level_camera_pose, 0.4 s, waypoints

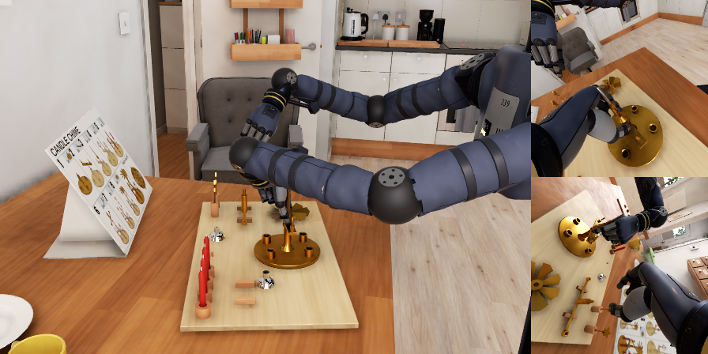R -27 407 1257, -43 90 -3, -10 -8 -99, 19, tips 15 23 124, 16 70 125, 7 43 75, -10 40 66, -21 39 59. L 54 483 1057, 29 96 1, -17 7 -98, 15, tips 17 -27 124, 15 -67 125, 6 -45 63, -10 -43 56, -22 -42 51. Base. Camera 592, 0 35 94, 100 -1 0
R493602564457590497490492401019t500500500i500500500m500500500r500500500l500500500 L514621514529596501483507402015t500500500i500500500m500500500r500500500l500500500 B500500500

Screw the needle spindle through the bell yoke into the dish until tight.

L514620514521596519550506413016t499502500i500499500m500501506r500501504l500501502
